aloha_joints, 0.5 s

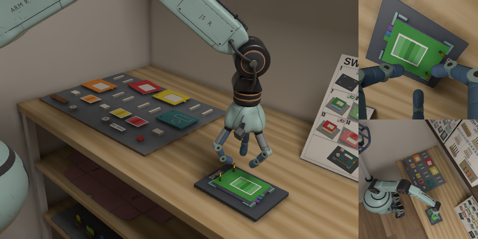R joints 43 46 77 6 50 -136, 421 -419 75, 0 -1 -100, 2 100 -1, 45, tips 0 -32 137, 26 15 137, -26 15 137. Torso joints 272. Base. Camera -264 -878 580, 64 62 -44, 70 -71 2
[0.755, 0.808, 1.348, 0.113, 0.875, -2.372, 0.32, 0.000, -0.032, 0.137, 0.026, 0.015, 0.137, -0.026, 0.015, 0.137, 0.272, 0.000, 0.000, 0.000]

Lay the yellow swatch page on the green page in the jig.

[0.562, 0.717, 1.506, 0.110, 0.784, -2.074, 0.38, 0.000, -0.035, 0.136, 0.031, 0.018, 0.136, -0.031, 0.018, 0.136, 0.272, 0.000, 0.000, 0.000]
